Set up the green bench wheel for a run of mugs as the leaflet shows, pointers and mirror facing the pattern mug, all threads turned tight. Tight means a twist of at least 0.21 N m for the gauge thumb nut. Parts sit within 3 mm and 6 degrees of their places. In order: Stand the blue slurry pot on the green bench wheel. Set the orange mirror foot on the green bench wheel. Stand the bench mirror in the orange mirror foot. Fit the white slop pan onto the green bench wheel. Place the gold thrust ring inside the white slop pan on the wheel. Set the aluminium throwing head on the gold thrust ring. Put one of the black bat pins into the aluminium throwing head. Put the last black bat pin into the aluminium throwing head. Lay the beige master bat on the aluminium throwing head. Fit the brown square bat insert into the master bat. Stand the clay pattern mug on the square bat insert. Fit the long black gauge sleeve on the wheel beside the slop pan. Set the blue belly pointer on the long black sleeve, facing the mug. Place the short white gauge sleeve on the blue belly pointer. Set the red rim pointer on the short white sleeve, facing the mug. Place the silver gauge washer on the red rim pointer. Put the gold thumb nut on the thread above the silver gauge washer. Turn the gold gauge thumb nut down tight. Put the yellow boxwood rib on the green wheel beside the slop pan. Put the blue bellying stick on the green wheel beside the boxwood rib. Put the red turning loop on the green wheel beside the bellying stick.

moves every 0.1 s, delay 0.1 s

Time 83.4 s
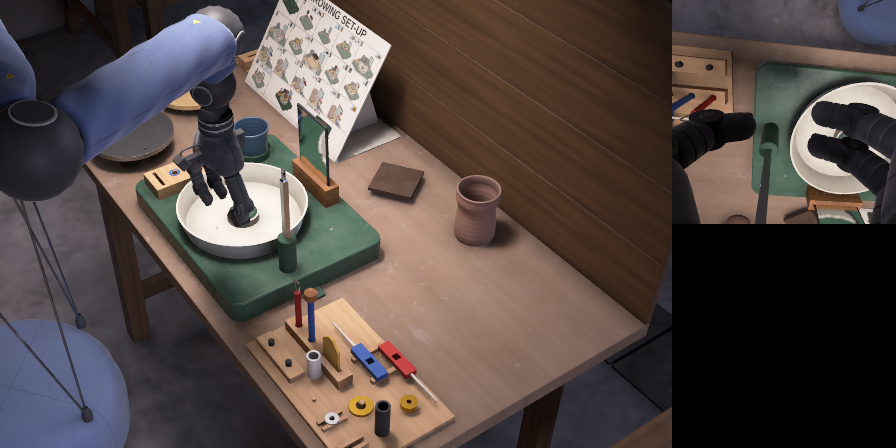C541 R452777571500600501450499587041t500466660i515530660m485530660e406671478

R513498472500518499500t500501498i500502500m500501500e481488489
R513499473500518500500
R513499472500519500500
R513499473500519499500
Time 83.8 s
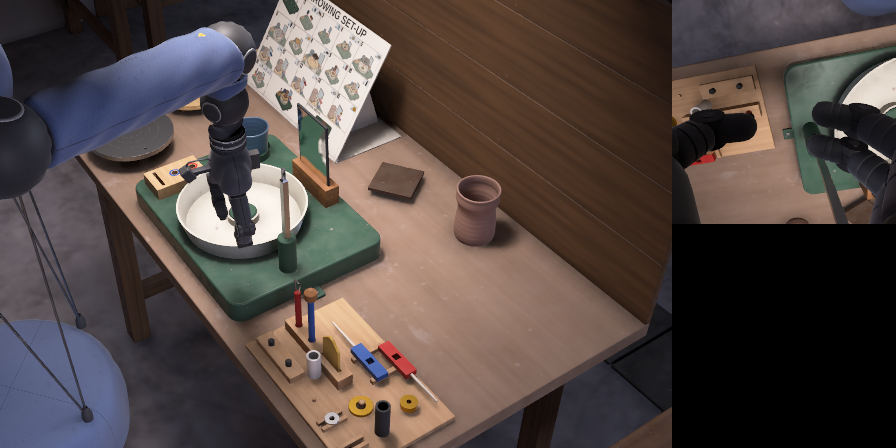C541 R457777561500600502473498596043t500466658i515532660m485532660e398667474

R512498473499519499500
R513498473499519500500
R513499472500518500500
R513499473500518500500e493469499
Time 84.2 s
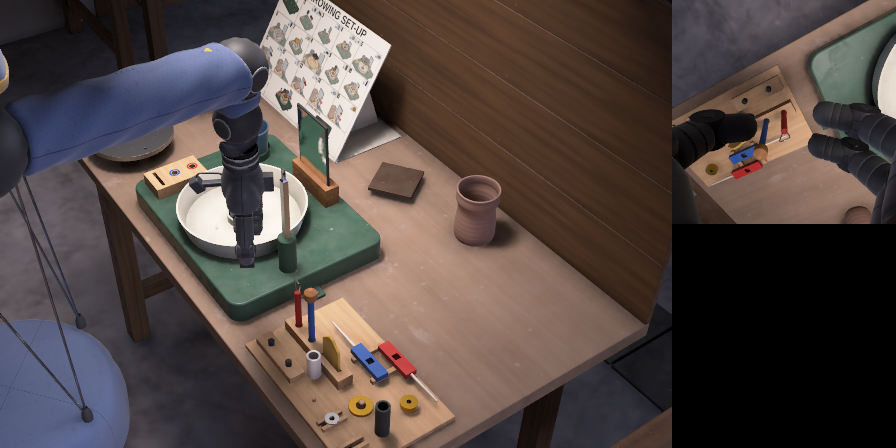C541 R464777547500600502503498600043t500466658i515532660m485532660e393666471

R512499473499519499500e497467500
R516500471499522499500
R520503468499525500500
R518509474500523500500
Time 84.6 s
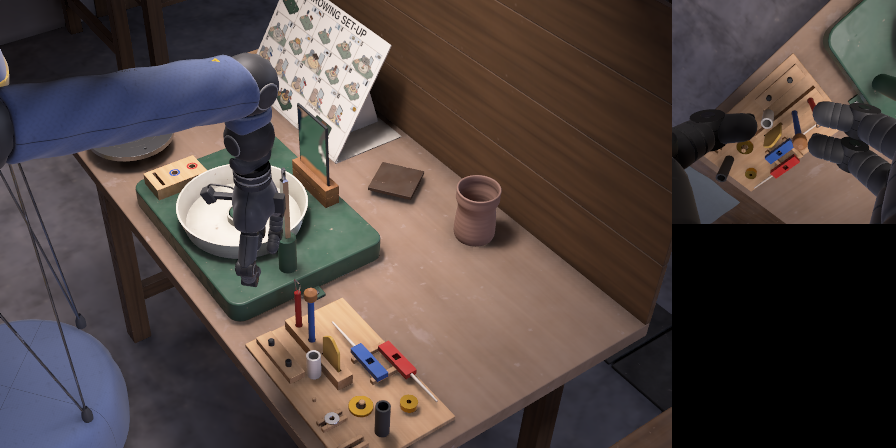C541 R471779536500600501532499595043t500466658i515532660m485532660e392658471

R517513482500519499500
R516516486500518499500
R517518488500519499500
R517520489499519499500
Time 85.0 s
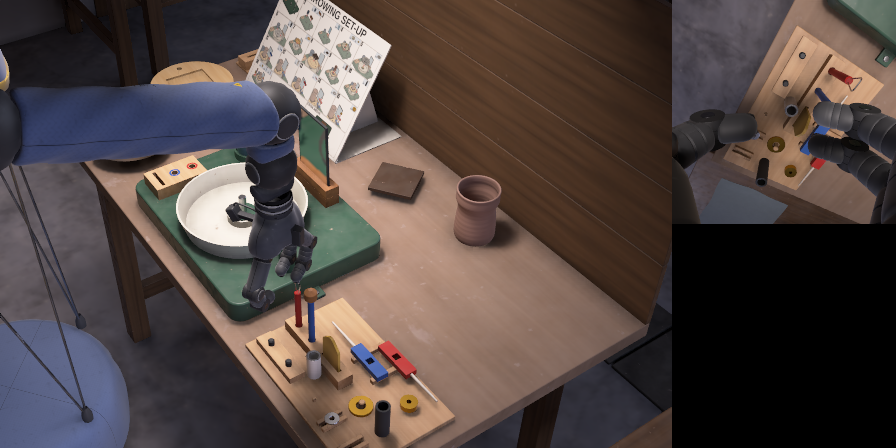C541 R478786530501600501555499584043t500466658i515532660m485532660e395659473

R517520490499518500500
R517521490500518500500
R517521490500519499500e515510507
R517521489500519499500e514510507
